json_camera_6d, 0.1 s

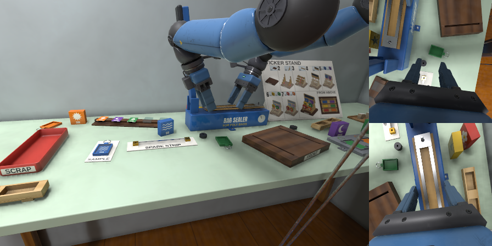R 214 -84 781, -43 87 23, -25 -36 90, 66. L 78 -61 615, 38 81 44, 25 37 -90, 45. Base. Camera 299, 3 -93 -37
{"right": {"position": [0.214, -0.084, 0.781], "rotation": [-0.866, -0.332, -0.374, -0.249, -0.361, 0.899], "gripper": 0.066}, "left": {"position": [0.078, -0.061, 0.615], "rotation": [0.890, -0.451, 0.060, 0.246, 0.365, -0.898], "gripper": 0.045}, "base": [0.000, 0.000, 0.000]}

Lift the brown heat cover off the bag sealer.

{"right": {"position": [0.213, -0.078, 0.783], "rotation": [-0.866, -0.332, -0.373, -0.249, -0.362, 0.898], "gripper": 0.066}, "left": {"position": [0.078, -0.061, 0.615], "rotation": [0.890, -0.451, 0.060, 0.246, 0.365, -0.898], "gripper": 0.045}, "base": [0.000, 0.000, 0.000]}
